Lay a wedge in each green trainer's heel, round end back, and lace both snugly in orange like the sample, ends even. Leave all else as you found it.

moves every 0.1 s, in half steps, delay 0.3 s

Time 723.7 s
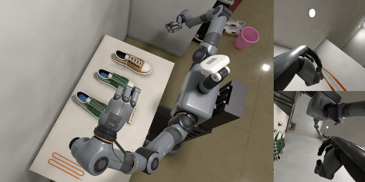C569 R584799479404507474520450415004t518532608i525560609m506544575r487540567e654739465 L516642309528539588469590470000t517461608i524450610m506455563r486457556e533720259

L568484604492508507500
L570484604492508507500
L568484604492508507500
L568484604492508507500
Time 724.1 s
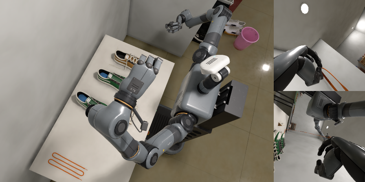C569 R584799479404507474520450415004t518532608i525560609m506544575r487540567e654740465 L531638331531546583462586466000t517461608i524450610m506455563r486457556e532715265

L566486603494506507500
L561492601495504504500
L554498595
L550502590
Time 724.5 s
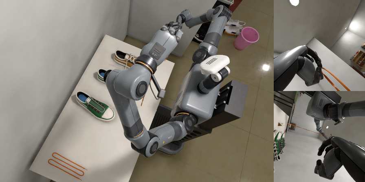C569 R584799479404507474520450415004t518532608i525560609m506544575r487540567e654740465 L546634354533553578455582463000t517461608i524450610m506455563r486457556e532707279

L547506589
L544508590504498499500
L544508592
L546508591504498499500
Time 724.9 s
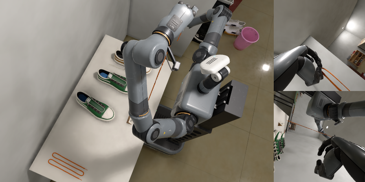C569 R584799479404507474520450415004t518532608i525560609m506544575r487540567e654740465 L558634374534555577454580463000t517461608i524450610m506455563r486457556e532703289

L546508591
L545506590504498499500
L545506590
L545506590503498497500
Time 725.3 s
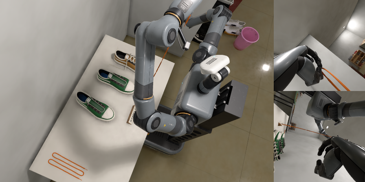C569 R584799479404507474520450415004t518532608i525560609m506544575r487540567e654740465 L568636394533553578455581464000t517461608i524450610m506455563r486457556e534700300

L546508591
L546508591
L546508591504498499500
L545506590
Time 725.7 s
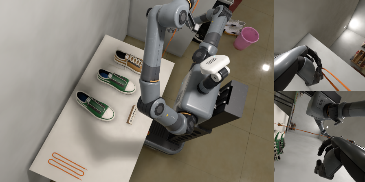C569 R584799479404507474520450415004t518532608i525560609m506544575r487540567e654740465 L578637414533552579457583464000t517461608i524450610m506455563r486457556e539697314

L539506579
L524504544502498499500
hold
L495498493
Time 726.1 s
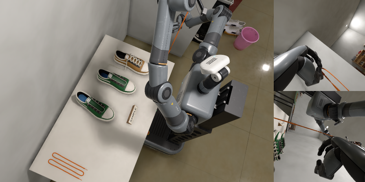C569 R584799479404507474520450415004t518532608i525560609m506544575r487540567e654740465 L589639436533551580457583465000t517461608i524450610m506455563r486457556e548697330

hold
hold
hold
hold
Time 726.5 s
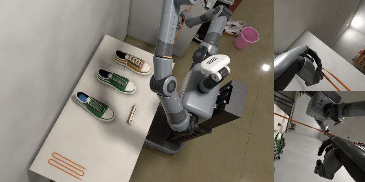C569 R584799479404507474520450415004t518532608i525560609m506544575r487540567e654740465 L589639437533550580458584465000t517461608i524450610m506455563r486457556e549697331

hold
hold
hold
hold
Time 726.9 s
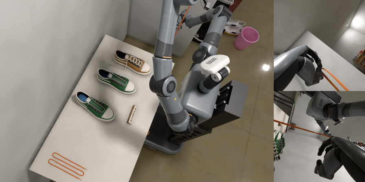C569 R585799479404507474520450415004t518532608i525560609m506544575r487540567e654740465 L590639438533550580458584465000t517461608i524450610m506455563r486457556e549697331

hold
hold
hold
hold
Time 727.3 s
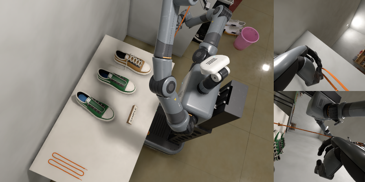C569 R584799479404507474520450415004t518532608i525560609m506544575r487540567e654740465 L589639438533550580458584465000t517461608i524450610m506455563r486457556e549697331

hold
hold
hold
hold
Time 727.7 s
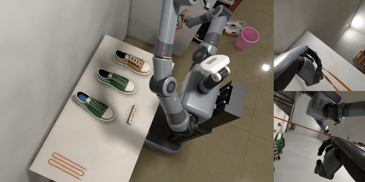C569 R584799479404507474520450415004t518532608i525560609m506544575r487540567e654740465 L589639438533550580458584465000t517461608i524450610m506455563r486457556e549697331

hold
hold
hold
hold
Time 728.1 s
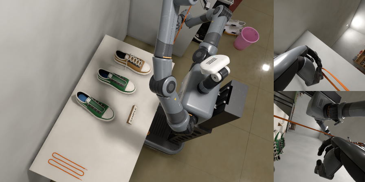C569 R584799479404507474520450415004t518532608i525560609m506544575r487540567e654740465 L590639438533550580458584465000t517461608i524450610m506455563r486457556e549697331

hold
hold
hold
L499530496497498497500
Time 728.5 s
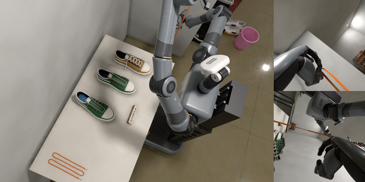C569 R584799479404507474520450415004t518532608i525560609m506544575r487540567e654740465 L589639438533550580458584465000t517461608i524450610m506455563r486457556e549697331

L497560493492498497500
L486574475492500501500
L476578456494502507500
L470582434495506510500
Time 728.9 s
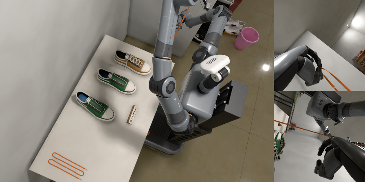C569 R585799479404507474520450415004t518532608i525560609m506544575r487540567e654740465 L590645437532552579459583462000t517461608i524450610m506455563r486457556e544698327

L465586421495510515500
L464586418496512517500
L462586418496514517500
L462588418494512517500
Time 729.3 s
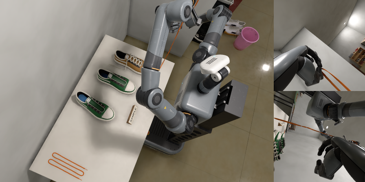C569 R584799479404507474520450415004t518532608i525560609m506544575r487540567e654740465 L584661427531556577454580461000t517461608i524450610m506455563r486457556e530706313

L462588418494512517500
L464586418496514517500
L461588421496516519500
L457590433495522526500
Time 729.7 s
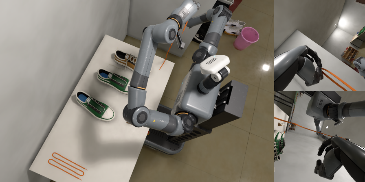C569 R584799479404507474520450415004t518532608i525560609m506544575r487540567e654740465 L575683407529562573440571464000t517461608i524450610m506455563r486457556e520718297

L453590450496530534500
L448592466499540541500
L444596477500548545500
L444596477501552547500
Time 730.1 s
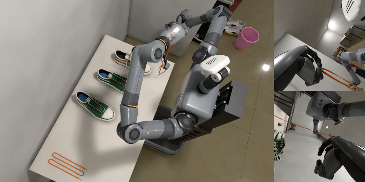C569 R584799479404507474520450415004t518532608i525560609m506544575r487540567e654740465 L566703392528569567423558473000t517461608i524450610m506455563r486457556e516731286

R497500493500498500500 L449594473502552549500
R482502458500490500500 L461590461504552548500
R463506420500482500500 L472586451507554545500
R454508402500478500500 L480584443508556542500e498514490
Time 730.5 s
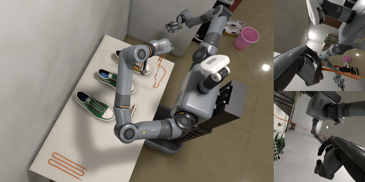C569 R584799479404507473520450416004t518532608i525560609m506544575r487540567e654739465 L554724387525576559404527505000t518461608i524450610m506455563r486457556e513738290

R453508400500476500500 L485582439510556541500
R453508400500476500500 L488582442511556541500
R454508402500476500500 L486580447513556538500
R454508402502476499500 L483576462517556534500
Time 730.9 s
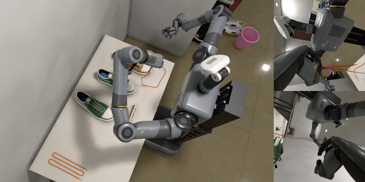C569 R575801459409507459532450420004t518532608i525560609m506544575r487540567e653740465 L549743375523580555410495544000t518461608i524450610m506455563r486457556e512742288

R454508402502476499500 L479572478522554530500
R452508403500476500500 L475570490528554528500
R452508403500478500500 L473570497531556524500
R452510403500478500500e449536518 L473570502531556524500e507528478
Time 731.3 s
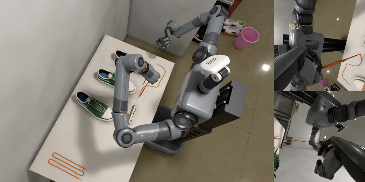C569 R565803437418507444546451426004t518532608i525560609m506544575r487540567e648744468 L546760367525578557440466573000t518461608i524450610m506455563r486457556e512749283

R454510404500476500500e439540515 L474568504531556524500e507508469
R454508402500476500500e432542513 L473568502531556524500e512512465
R454508402501478497500 L473568502532556522500e511526468
R452508403502478499500 L473566502532556522500
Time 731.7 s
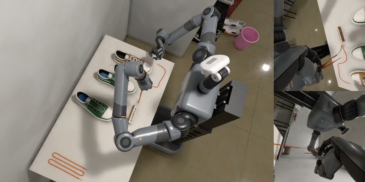C569 R554805415429506430559451436004t518532608i525560609m506544575r487540567e637753472 L540775367537570562482440578000t518461608i524450610m506455563r486457556e514754278

R452510403500478500500 L475562503530552523500
R452510403500478500500e402546486 L486538501518532514500
R456508410502478499500 L496514500
R474504444
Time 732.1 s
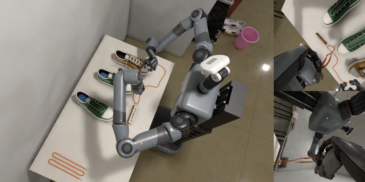C569 R545806396440507420568451445004t518532608i525560609m506544575r487540567e620764473 L536788367550563560518425564000t518461608i524450610m506455563r486457556e516761271

R491502482500496500500
R503500501500500500500
hold
R501500502
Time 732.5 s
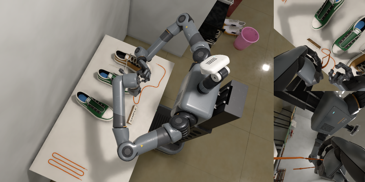C569 R538808380451507413574451454004t518532608i525560609m506544575r487540567e607769470 L534791367552562558527423558000t518461608i524450610m506455563r486457556e517762270

hold
R498500501
R498500501
hold
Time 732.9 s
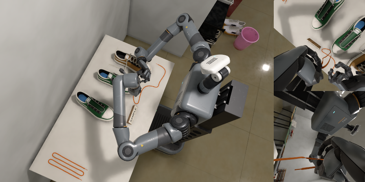C569 R538808381451507413574451454004t518532608i525560609m506544575r487540567e608769470 L534791368552562558527423558000t518461608i524450610m506455563r486457556e517761270

hold
hold
hold
hold
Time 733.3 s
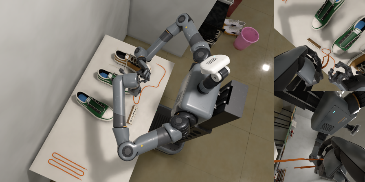C569 R538808381451507413574451454004t518532608i525560609m506544575r487540567e607769470 L535791368552562558527423558000t518461608i524450610m506455563r486457556e517761270

hold
hold
hold
hold
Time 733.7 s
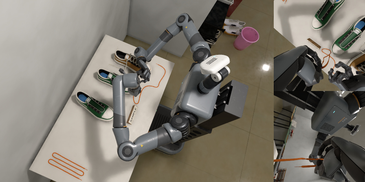C569 R538808381451507413574451454004t518532608i525560609m506544575r487540567e607769470 L534791368552562558527423558000t518461608i524450610m506455563r486457556e517761270

hold
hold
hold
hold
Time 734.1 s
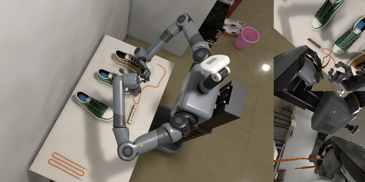C569 R538808381451507413574451454004t518532608i525560609m506544575r487540567e607769470 L534791368552562558527423558000t518461608i524450610m506455563r486457556e517761270

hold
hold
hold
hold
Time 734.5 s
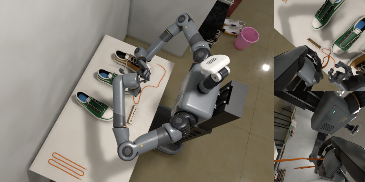C569 R538808381451507413574451454004t518532608i525560609m506544575r487540567e607769470 L534791368552562558527423558000t518461608i524450610m506455563r486457556e517761270

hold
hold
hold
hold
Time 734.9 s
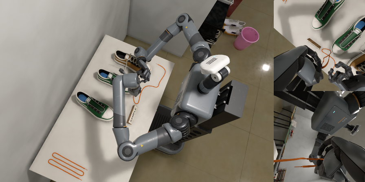C569 R538808381451507413574451454004t518532608i525560609m506544575r487540567e607769470 L534791368552562558527423558000t518461608i524450610m506455563r486457556e517761270

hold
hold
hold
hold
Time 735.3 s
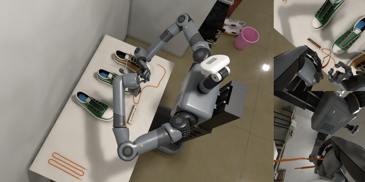C569 R538808381451507413574451454004t518532608i525560609m506544575r487540567e607769470 L534791368552562558527423558000t518461608i524450610m506455563r486457556e517761270

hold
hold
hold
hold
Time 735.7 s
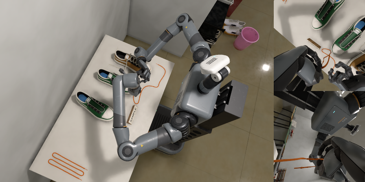C569 R538808381451507413574451454004t518532608i525560609m506544575r487540567e607769470 L534791368552562558527423558000t518461608i524450610m506455563r486457556e517761270

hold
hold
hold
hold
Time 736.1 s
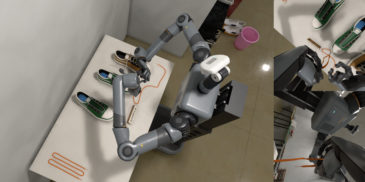C569 R538808381451507413574451454004t518532608i525560609m506544575r487540567e607769470 L534791368552562558527423558000t518461608i524450610m506455563r486457556e517761270

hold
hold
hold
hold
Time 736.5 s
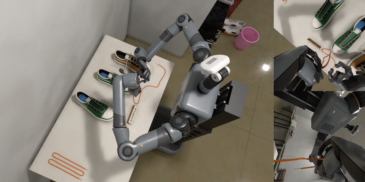C569 R538808381451507413574451454004t518532608i525560609m506544575r487540567e607769470 L534791368552562558527423558000t518461608i524450610m506455563r486457556e517761270

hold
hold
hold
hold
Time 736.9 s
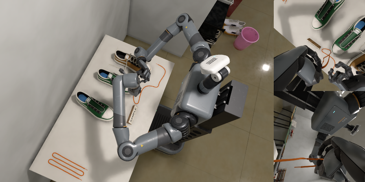C569 R538808381451507413574451454004t518532608i525560609m506544575r487540567e607769470 L534791368552562558527423558000t518461608i524450610m506455563r486457556e517761270

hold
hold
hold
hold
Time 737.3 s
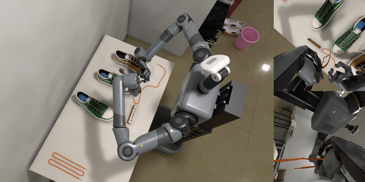C569 R538808381451507413574451454004t518532608i525560609m506544575r487540567e607769470 L534791368552562558527423558000t518461608i524450610m506455563r486457556e517761270

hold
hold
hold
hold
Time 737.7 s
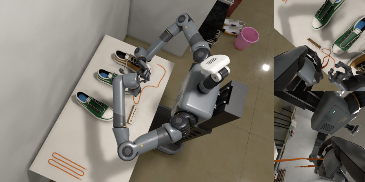C569 R538808381451507413574451454004t518532608i525560609m506544575r487540567e607769470 L534791368552562558527423558000t518461608i524450610m506455563r486457556e517761270

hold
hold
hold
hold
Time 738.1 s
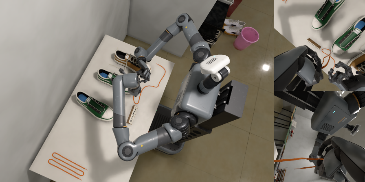C569 R538808381451507413574451454004t518532608i525560609m506544575r487540567e607769470 L534791368552562558527423558000t518461608i524450610m506455563r486457556e517761270

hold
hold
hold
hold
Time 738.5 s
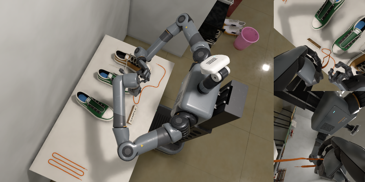C569 R538808381451507413574451454004t518532608i525560609m506544575r487540567e607769470 L534791368552562558527423558000t518461608i524450610m506455563r486457556e517761270

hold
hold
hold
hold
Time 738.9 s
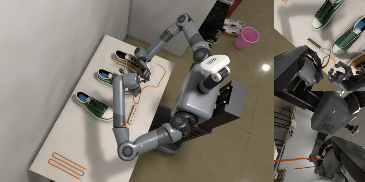C569 R538808381451507413574451454004t518532608i525560609m506544575r487540567e607769470 L534791368552562558527423558000t518461608i524450610m506455563r486457556e517761270

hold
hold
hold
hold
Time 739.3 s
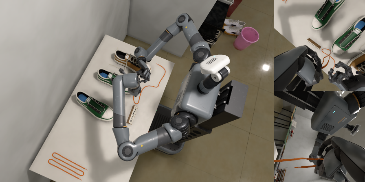C569 R538808381451507413574451454004t518532608i525560609m506544575r487540567e607769470 L534791368552562558527423558000t518461608i524450610m506455563r486457556e517761270

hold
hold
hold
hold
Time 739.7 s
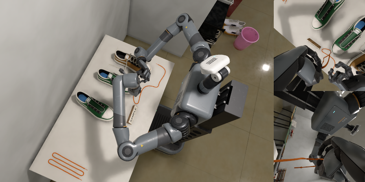C569 R538808381451507413574451454004t518532608i525560609m506544575r487540567e607769470 L534791368552562558527423558000t518461608i524450610m506455563r486457556e517761270

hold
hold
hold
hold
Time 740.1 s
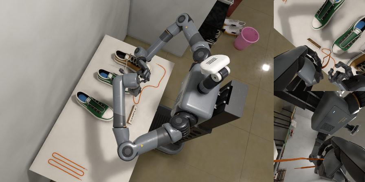C569 R538808381451507413574451454004t518532608i525560609m506544575r487540567e607769470 L534791368552562558527423558000t518461608i524450610m506455563r486457556e517761270

R483496485
R469492471
R469494465
R476500466
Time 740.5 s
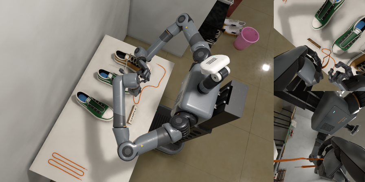C569 R536808380451507413574451454004t518532608i525560609m506544575r487540567e606769469 L535791368552562558527423558000t518461608i524450610m506455563r486457556e517761270

R483502472
R488502479
R495500487
hold
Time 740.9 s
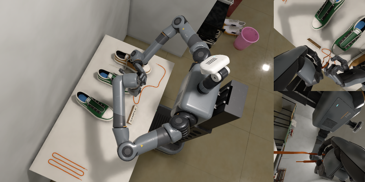C569 R531807373451507413574451454004t518532608i525560609m506544575r487540567e600772467 L534791367552562558527423558000t518461608i524450610m506455563r486457556e517761270

R500500500
hold
hold
hold
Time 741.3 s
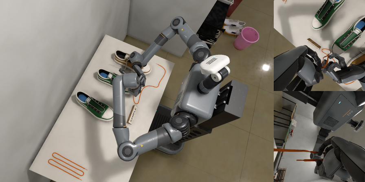C569 R530807371451507413574451454004t518532608i525560609m506544575r487540567e599773466 L534791368552562558527423558000t518461608i524450610m506455563r486457556e517761270

hold
R503500501
hold
hold
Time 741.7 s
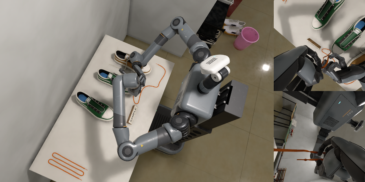C569 R530807371451507413574451454004t518532608i525560609m506544575r487540567e599773466 L534791368552562558527423558000t518461608i524450610m506455563r486457556e517761270

hold
hold
hold
hold
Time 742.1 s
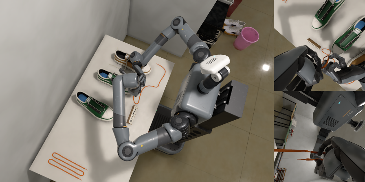C569 R530807371451507413574451454004t518532608i525560609m506544575r487540567e599773467 L534791368552562558527423558000t518461608i524450610m506455563r486457556e517761270

hold
Rt500505500i500495500 Li500507495
hold
Rt500505500 Li500506495
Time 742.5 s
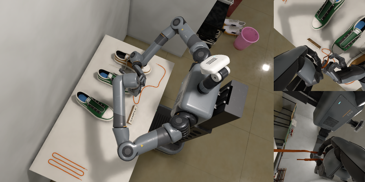C569 R530807371451507413574451454004t518532608i525560609m506544575r487540567e599773467 L534791368552562558527423558000t518461608i524450610m506455563r486457556e517761270

Rt500504500i500495500
Ri500495500 Lt501494497
Rt500503500
Rt500504500i500495499 Lt500494497
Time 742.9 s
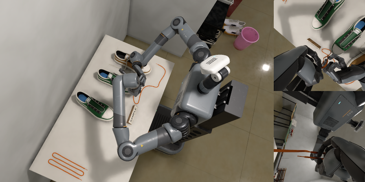C569 R530807371451507413574451454000t518537608i525555609m506544575r487540567e599773466 L534791368552562558527423558000t518461608i524450610m506455563r486457556e517761270

Rt500505499i500495498
R500502500511496502500t500501499i500499499 L499504498501502497500
R500504500534488504500t500504497i500496497m500500499r500500499 L497512493500504494500
R498508501550484506500t501506496i500494496m500500497r500500497e474432499 L495518487499504492500
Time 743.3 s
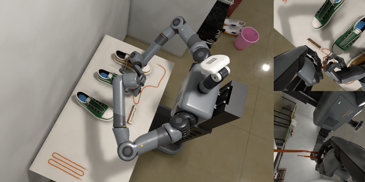C569 R530807371451507413574451454000t517538609i524552610m506544575r487540567e599773466 L534791368552562558527423558000t518461608i524450610m506455563r486457556e517761270

R498508501554482507500e468426495 L494520485496504491500
R499510503555480509500m500500497r500500497e466424490 L495524482496504491500
R499512503556480506500m500500497r500500497e466428485 L494528485496504491500
R500514504556482506500m500500497r500500497 L493532488498504490500
